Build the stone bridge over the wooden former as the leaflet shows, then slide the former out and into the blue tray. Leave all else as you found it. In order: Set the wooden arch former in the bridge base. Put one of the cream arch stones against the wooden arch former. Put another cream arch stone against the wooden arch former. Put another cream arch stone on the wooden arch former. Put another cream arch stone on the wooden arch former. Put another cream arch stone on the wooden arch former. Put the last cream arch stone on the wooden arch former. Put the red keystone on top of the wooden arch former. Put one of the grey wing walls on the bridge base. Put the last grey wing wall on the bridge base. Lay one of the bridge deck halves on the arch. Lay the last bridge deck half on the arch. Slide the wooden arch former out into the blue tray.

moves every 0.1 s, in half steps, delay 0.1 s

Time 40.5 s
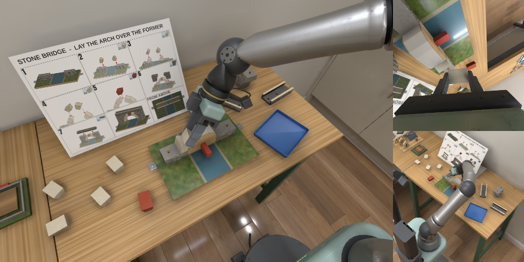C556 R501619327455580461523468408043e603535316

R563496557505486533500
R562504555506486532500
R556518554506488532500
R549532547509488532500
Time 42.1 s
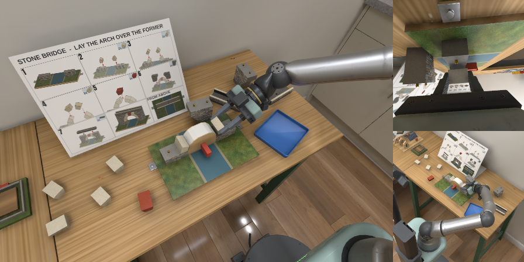C556 R519634344427554459548500413043e637565333

R496514498
R496510498
R499508498
hold
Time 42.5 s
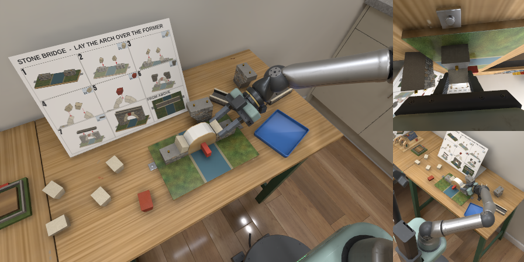C556 R518637344426554459548500412043e636567334

R500504500500500500519
hold
hold
hold
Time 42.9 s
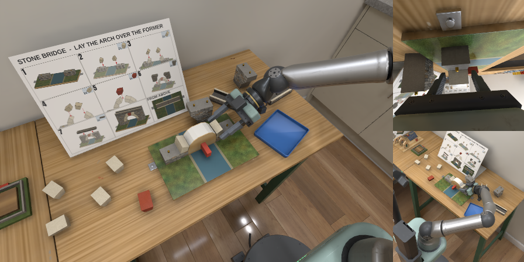C556 R518638344426554459548500412062e636568334

R500496500
R504478502
R508454505502498499500
R502434503506496494500
R488428500510494489500
